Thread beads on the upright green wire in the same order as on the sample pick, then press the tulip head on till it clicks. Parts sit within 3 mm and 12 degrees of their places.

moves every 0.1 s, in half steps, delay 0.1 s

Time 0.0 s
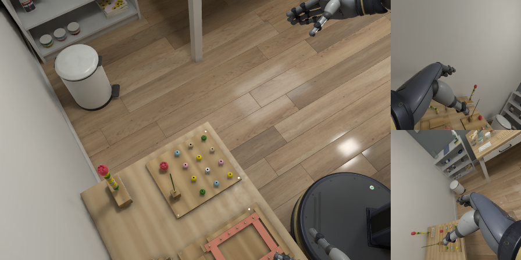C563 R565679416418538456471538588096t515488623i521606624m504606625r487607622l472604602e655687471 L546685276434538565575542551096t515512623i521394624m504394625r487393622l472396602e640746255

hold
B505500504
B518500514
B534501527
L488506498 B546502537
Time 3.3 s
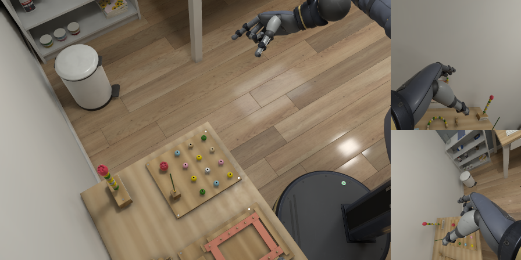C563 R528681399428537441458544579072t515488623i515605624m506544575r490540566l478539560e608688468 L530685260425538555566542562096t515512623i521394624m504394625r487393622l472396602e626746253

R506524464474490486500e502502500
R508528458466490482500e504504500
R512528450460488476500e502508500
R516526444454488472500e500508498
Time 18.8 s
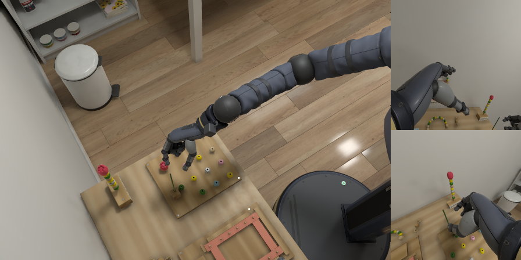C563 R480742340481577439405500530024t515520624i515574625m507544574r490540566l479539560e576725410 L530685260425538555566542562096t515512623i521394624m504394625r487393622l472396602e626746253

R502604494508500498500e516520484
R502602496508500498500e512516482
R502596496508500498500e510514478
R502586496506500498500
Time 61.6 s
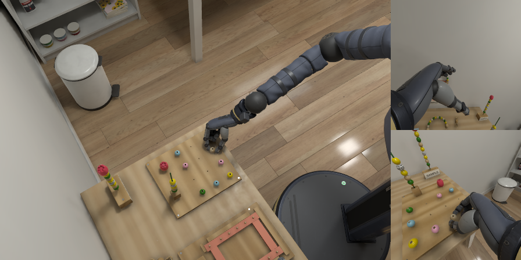C563 R507784372480574436405500531007t515529625i516560625m507544570r490540562l479539556e607732438 L530685260425538555566542562096t515512623i521394624m504394625r487393622l472396602e625747252

R500472500
R496450492e488482514
R488430482
R478420466
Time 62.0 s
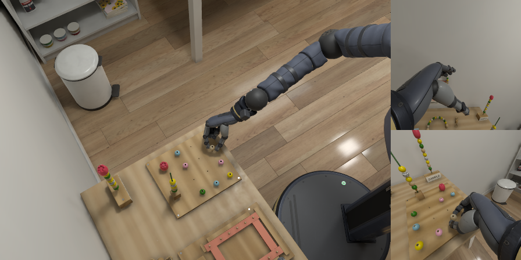C563 R506774371479574436405500531007t515529625i516560625m507543569r490541562l479540556e604729441 L530685260425538555566542562096t515512623i521394624m504394625r487393622l472396602e626746253

R468418452500498500500
R462418442
R462420440
R462420440
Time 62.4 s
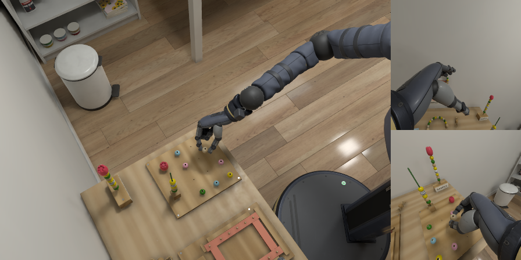C563 R499757359480574436405500530007t515529625i516560625m507543569r490541562l479540556e594727435 L530686260425538555566542562096t515512623i521394624m504394625r487393622l472396602e626746253

R462420442
R462420442e438478456
R462420442e438472456
R460426450e442470454
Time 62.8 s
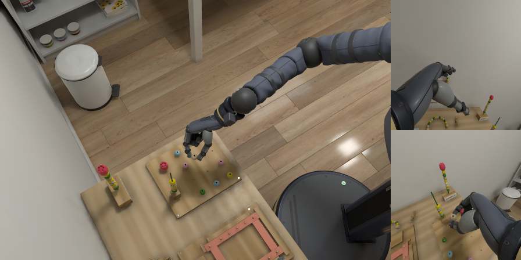C563 R490740347480574436405500530007t515529625i516560625m507543569r490541562l479540556e581723425 L530685260425538555566542562096t515512623i521394624m504394625r487393622l472396602e626746253

R458436460e448470456
R460452474e460472466
R466468488e472476478
R476482498
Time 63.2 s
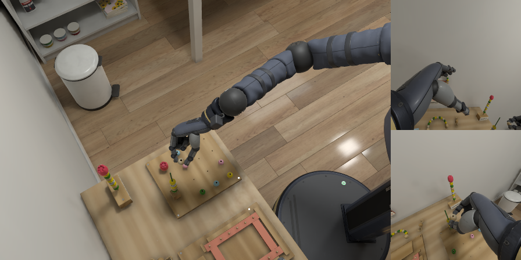C563 R482729341480575436405500530007t515529625i516560625m507543569r490541562l479540556e572717418 L530685260425538555566542562096t515512623i521394624m504394625r487393622l472396602e626746253

R486490500
R494496500
hold
hold
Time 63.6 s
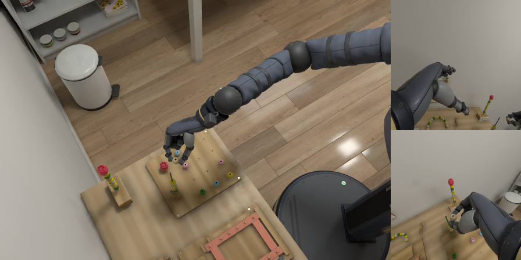C563 R480728341480574436405500530007t515529625i516560625m507543569r490541562l479540556e571716417 L530685260425538555566542562096t515512623i521394624m504394625r487393622l472396602e626746253

R494500490
R488500478
R484500468
R482502464
R488506474
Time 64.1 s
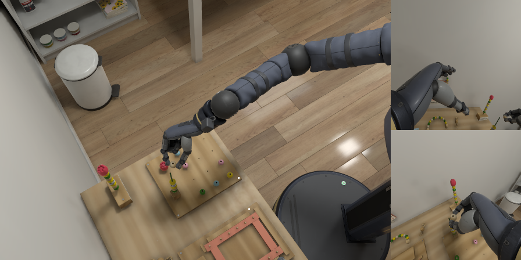C563 R477728336480574436405500530007t515529625i516560625m507543569r490541562l479540556e568715411 L530685260425538555566542562096t515512623i521394624m504394625r487393622l472396602e626746253

R494510488
R498512498
R500516502
R500522502
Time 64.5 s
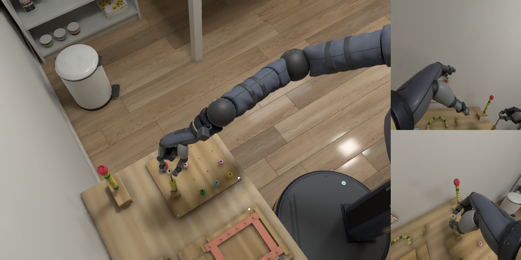C563 R476730333480574436405500530007t515529625i516560625m507543569r490541562l479540556e568715409 L530685260425538555566542562096t515512623i521394624m504394625r487393622l472396602e626746253

R500528500
R500540500
R502550500
R502554500e512516498
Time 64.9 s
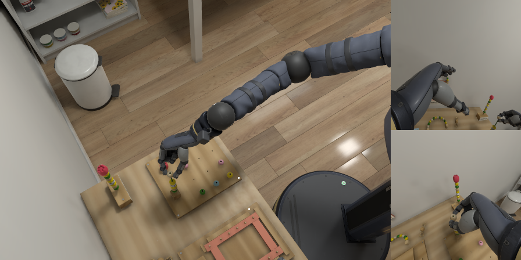C563 R476737333480574436405500530007t515529625i516560625m507543569r490541562l479540556e570719408 L530685260425538555566542562096t515512623i521394624m504394625r487393622l472396602e626746253

R500550500e508514498
R500536500e506510498
R500520498
R500506500
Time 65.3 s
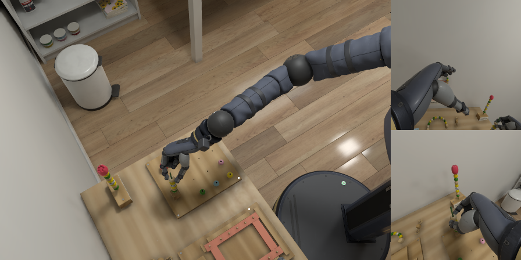C563 R476747333480574436405500530007t515529625i516560625m507543569r490541562l479540556e572721408 L530685260425538555566542562096t515512623i521394624m504394625r487393622l472396602e625746252

hold
hold
hold
Rt501504499i500497499m500500499r500500499l500500499
R500500504t500501500i500499500l500500499
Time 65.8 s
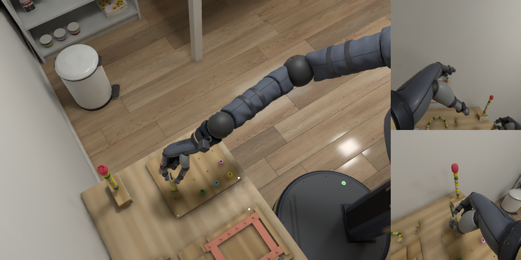C563 R476747333480574436405500530007t515529625i516560625m507543569r490541562l479540556e572721408 L530685260425538555566542562096t515512623i521394624m504394625r487393622l472396602e625746252

R504500514t500499500i500501500m500500501r500500501l500500501
R510502522t500498500i500502500m500500501r500500501l500500501
R516508524t500496500i500503500
R522520520t500492500i499510500m500500501r500500501l500500501
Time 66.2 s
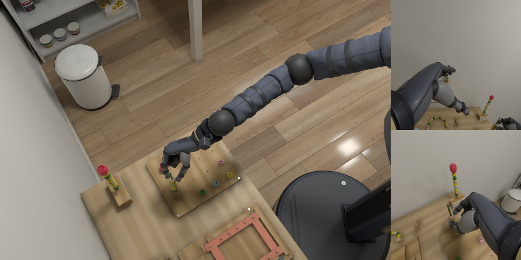C563 R477748336480574436405500530010t515528625i516562626m507544570r490541562l479540556e574722411 L530685260425538555566542562096t515512623i521394624m504394625r487393622l472396602e625746252

R534540510498500500500t500491500i499512500m500500502r500500502l500500502
R544556498l500499503
R552572488498500502500t500497500m500500502r500500502
R558580488498502502500m500500502e550542500
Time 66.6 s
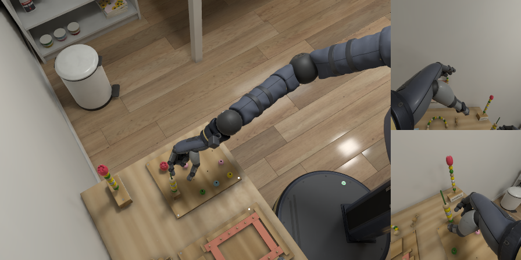C563 R485757337480574436405500530025t515519625i515574626m507544571r490541564l478539558e582729413 L530685260425538555566542562096t515512623i521394624m504394625r487393622l472396602e625746252

R558578488m499500502r500500502e552540500
R552570492498500500500r500499501
R536558492m500500501
R520542496498500500500
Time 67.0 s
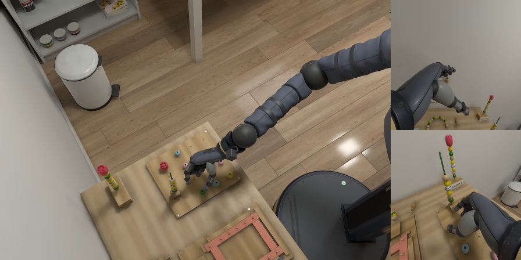C563 R495771335479573435405500531026t515518625i515574626m506543573r491540566l478539559e590735413 L530685260425538555566542562096t515512623i521394624m504394625r487393622l472396602e626747252

R510526498t500501500
R504516500
hold
hold
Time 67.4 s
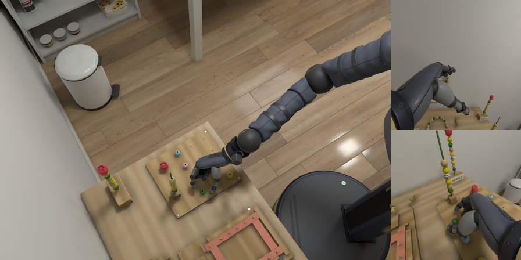C563 R498778335479572434405500531025t515519625i515574626m506543574r491540566l478539559e593738412 L530685260425538555566542562096t515512623i521394624m504394625r487393622l472396602e625746252

hold
R500508498t500506500i500494500
R500518498
R500526500t500506500i500493500
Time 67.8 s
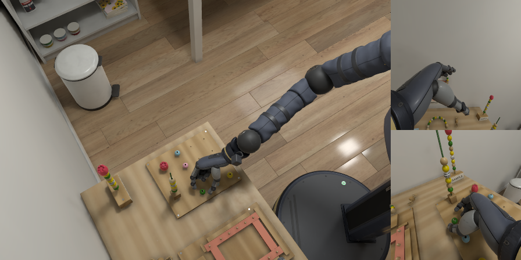C563 R498779334479572434405500531020t515522625i515571626m506543574r491540566l478539559e593738411 L530685260425538555566542562096t515512623i521394624m504394625r487393622l472396602e625746252

R500526502t500506500i500493500
R500520500t500505500i500493500
R500512500t500505500i501493500
R500506500t500505500i501493500
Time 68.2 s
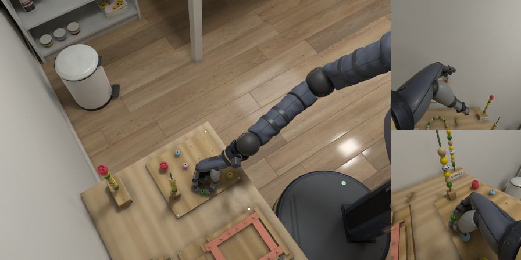C563 R498784335479572434405500531008t515529625i515562626m506543574r491540566l478539559e594739409 L530685260425538555566542562096t515512623i521394624m504394625r487393622l472396602e625746252

Rt500501499i501497499
Rt500506498i501494498m500500499r500500499
Rm500500497r500500498l501500498
Rr500500497
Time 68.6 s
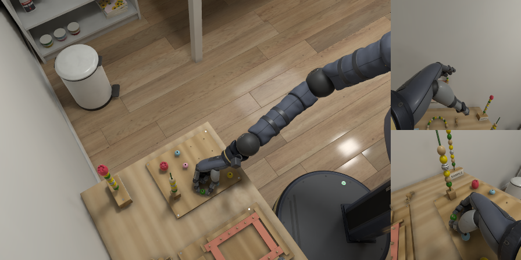C563 R498785335479572434405500531007t515530624i516561626m507544573r491540565l479539559e594739409 L530685260425538555566542562096t515512623i521394624m504394625r487393622l472396602e625746252

R500500500m500500497l500500497
R500496500
R500486500m500500498r499501498l500501498
R500472500
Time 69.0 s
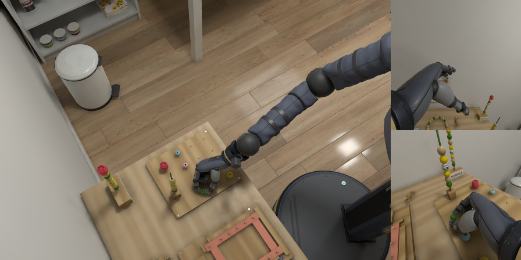C563 R498784335479572434405500531007t515530624i516561626m507544570r491540562l479539556e594739409 L530685260425538555566542562096t515512623i521394624m504394625r487393622l472396602e626746252

R498448502e488486520
R492426504e480480526
R484410510e472474528
R478402512e466470526
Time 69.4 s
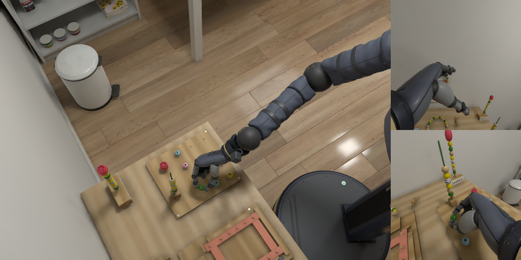C563 R497772335479572434405500531007t515530624i516561626m507544569r490541561l479540555e592737413 L530685260425538555566542562096t515512623i521394624m504394625r487393622l472396602e626746253

R472398514e462464524
R472398514
R472398516
R472400516
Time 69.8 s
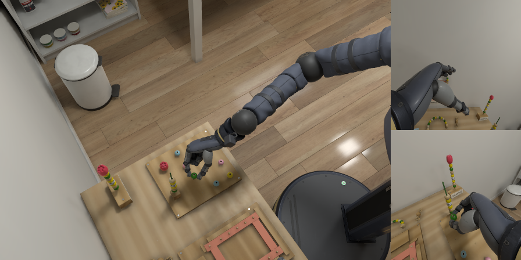C563 R491747339479572434405500531007t515530624i516561626m507544569r490541561l479540555e582728418 L530685260425538555566542562096t515512623i521394624m504394625r487393622l472396602e625746252

R468408514
R464422510e460456502
R464444506
R468466504t502505499m500500499
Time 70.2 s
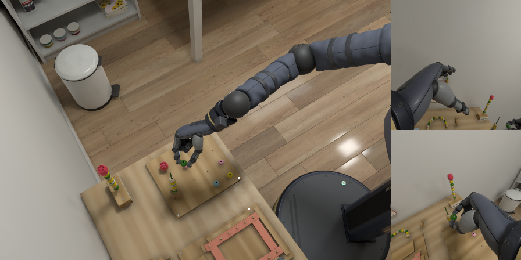C563 R485732341479572434405500531007t515530624i516561626m507544569r490541561l479540555e576721419 L530685260425538555566542562096t515512623i521394624m504394625r487393622l472396602e626746253

R478482502
R486488500
hold
hold
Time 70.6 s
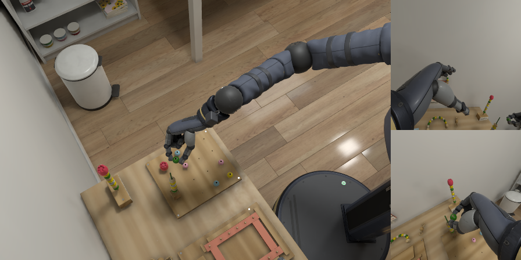C563 R480728341479572434405500531007t516530624i516560626m507544568r490541561l479540555e572717418 L530685260425538555566542562096t515512623i521394624m504394625r487393622l472396602e626746253

R500500500
hold
R498500498
R494500490
R490500480
R486500470
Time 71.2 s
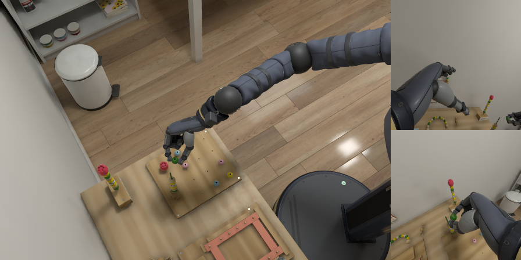C563 R480728340479572434405500531007t516530624i516560626m507544568r490541561l479540555e572717416 L530685260425538555566542562096t515512623i521394624m504394625r487393622l472396602e626746253

R484500464
R486504472
R492508484
R498512494
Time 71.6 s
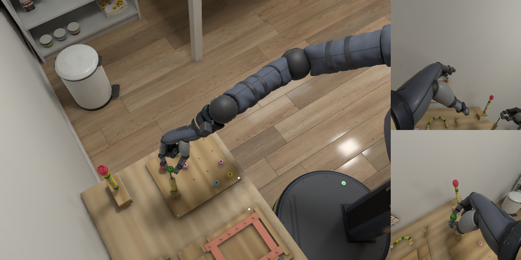C563 R476729333479572434405500531007t516530624i516560626m507544568r490541561l479540555e569716410 L530686260425538555566542562096t515512623i521394624m504394625r487393622l472396602e626746253

R500514500
R500516502
R500520500
R500528500
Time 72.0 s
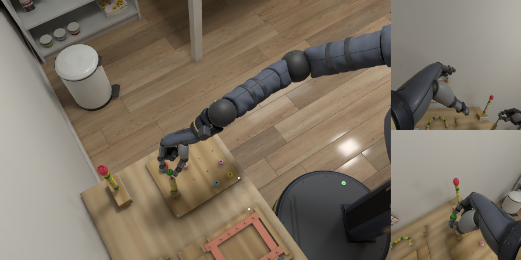C563 R476732333479572434405500531007t516530624i516560626m507544568r490541561l479540555e570717409 L530685260425538555566542562096t515512623i521394624m504394625r487393622l472396602e626746253

R500536500
R500540500
R500538500
R502530500
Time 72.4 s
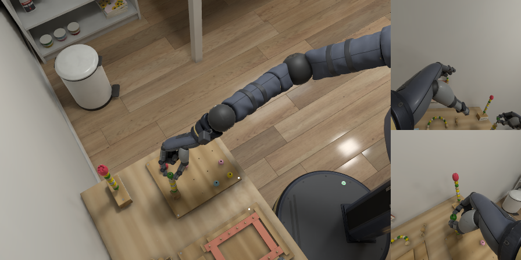C563 R476738333479572434405500531007t516530624i516560626m507544568r490541561l479540555e571720408 L530685260425538555566542562096t515512623i521394624m504394625r487393622l472396602e626746253

R502516500e502502504
R500506500
hold
Rt499505499
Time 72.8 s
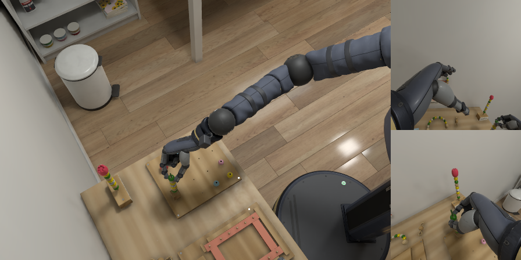C563 R476743333479572434405500531007t516530624i516560626m507544568r490541561l479540555e572721408 L530685260425538555566542562096t515512623i521394624m504394625r487393622l472396602e626746253

hold
Rt500504499i500496499
Rt501501500i500499500
R502500504t501499500i500501500
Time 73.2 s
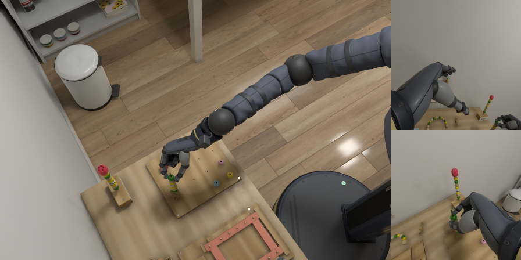C563 R476743333479572434405500531007t515530625i516561626m507544568r490541561l479540555e572721408 L530685260425538555566542562096t515512623i521394624m504394625r487393622l472396602e626746253

R506500516t501498500i500502500
R512502526t501497500i500503500
R524510530t500495500i500507500m500500501r500500501
R538524528t499490500i499512500m500500502r500500502l500500502
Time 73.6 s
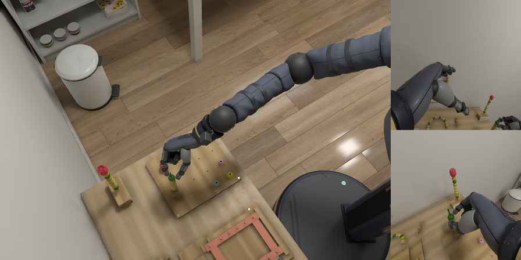C563 R478743337479572434405500531012t516527625i516564626m507544568r490541561l479540555e574722413 L530685260425538555566542562096t515512623i521394624m504394625r487393622l472396602e626746253

R558540526t499493500l500499503
R574554522502500500500m500500502r500500502
R586564520m500500504r500500502l501499502e566538542
R588566520r500500502
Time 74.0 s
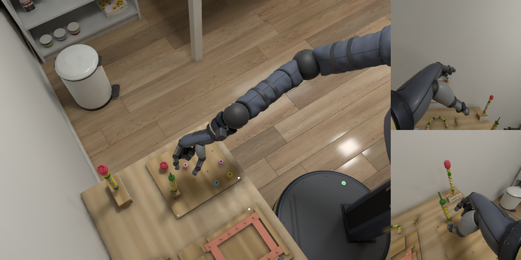C563 R491752342478573435405500531025t515520625i515575626m507544571r490540564l478539558e587730421 L530685260425538555566542562096t515512623i521394624m504394625r487393622l472396602e626746252

R590566520502498498500r500500502l500500501
R588566520l500500501
R586564520
R578560518502500500500
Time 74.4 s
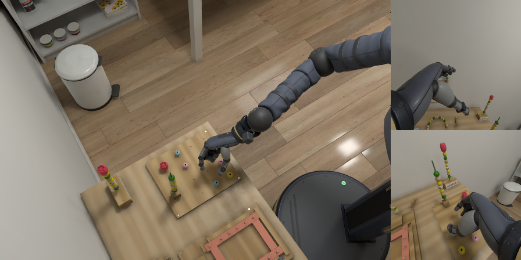C563 R510767347479574436405500530025t515519625i515575626m507544574r490540566l478539559e603737428 L530685260425538555566542562096t515512623i521394624m504394625r487393622l472396602e625746252

R560550514e552512516
R538540508
R518528504
R506518502
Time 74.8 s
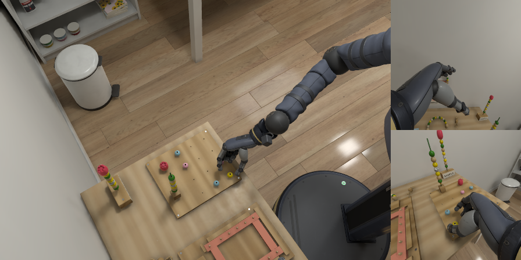C563 R522777349479574436405500530025t515519625i515575626m507544574r490540566l478539560e612739430 L530685260425538555566542562096t515512623i521394624m504394625r487393622l472396602e626746252

R500508500
hold
hold
hold
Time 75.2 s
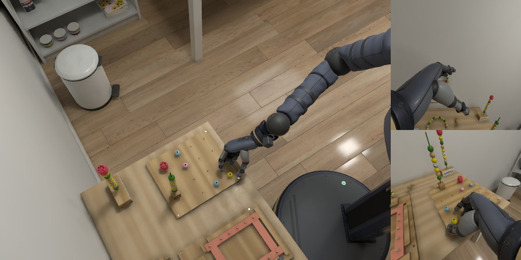C563 R522778349479574436405500530025t515519625i515575626m507544574r490540566l478539560e612739430 L530685260425538555566542562096t515512623i521394624m504394625r487393622l472396602e626746253

R500508500t500506500i500493500
R500518500
R500526500t500505500i500492500
R500526500t500505500i501492500
R500520500t500505500i501492500
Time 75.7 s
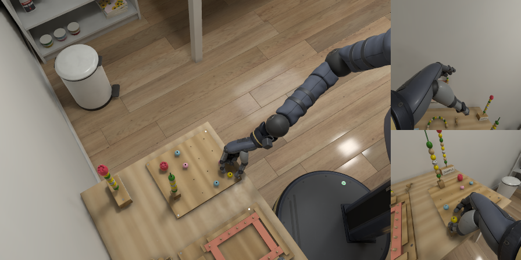C563 R522782349479574436405500530016t515525625i515568626m507544574r490540566l478539560e613740429 L530685260425538555566542562096t515512623i521394624m504394625r487393622l472396602e626746253

R500512500t500505500i501492500
Rt500505500i501492500
R500502500t499502499i500496498
Rt500505498i501493497m500500498r500500498l500500498
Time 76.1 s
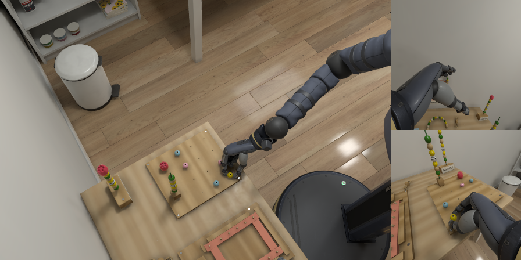C563 R522784349479574436405500530008t515529625i516560627m507544574r490540566l478539560e614741428 L530685260425538555566542562096t515512623i521394624m504394625r487393622l472396602e626746253

Rm500500497r500500497
Ri501494499m500500497r500500497l501500497
R500498500t500504499m500500497r500500497l501501498
R500496500
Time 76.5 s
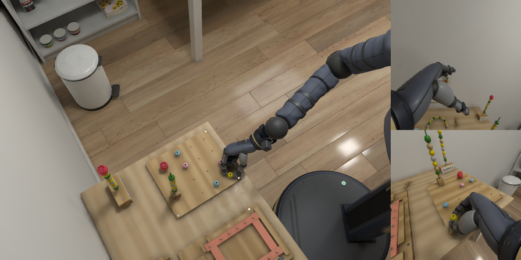C563 R522785349479574436405500530007t516529624i516560626m507544571r490540563l479539557e614741428 L530685260425538555566542562096t515512623i521394624m504394625r487393622l472396602e626746253

R500486500
R500472500
R492448498
R480430496e464482514
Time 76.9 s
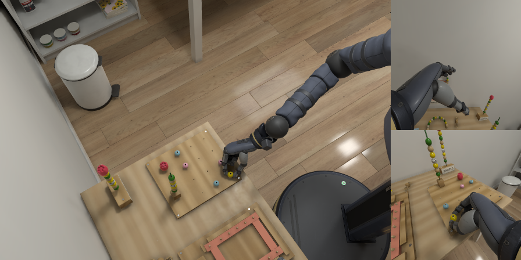C563 R522782349479574436405500530008t515529624i516559626m507544569r490540562l479540556e613740428 L530685260425538555566542562096t515512623i521394624m504394625r487393622l472396602e626746253

R462420490
R444418486500500498500
R436418484
R434418484
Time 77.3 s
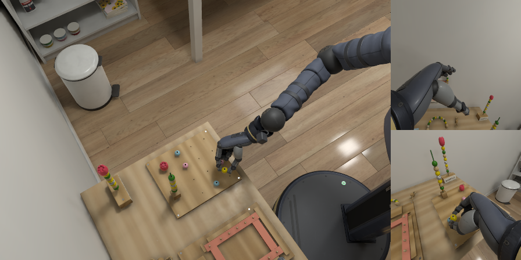C563 R512763347480574436405500531008t515529624i516559626m507544569r490540562l479540556e599735428 L530685260425538555566542562096t515512623i521394624m504394625r487393622l472396602e625747252

R434418484e430466480
R434418484e430462478
R434420484e432460474
R434420484
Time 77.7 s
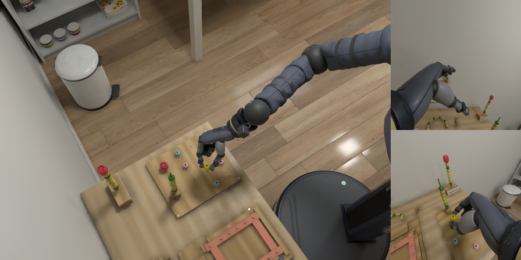C563 R500748344480574436405500530008t515529624i516559626m507544569r490540562l479540556e588729425 L530685260425538555566542562096t515512623i521394624m504394625r487393622l472396602e626746253

R436426488
R440436490
R450454494
R462470498
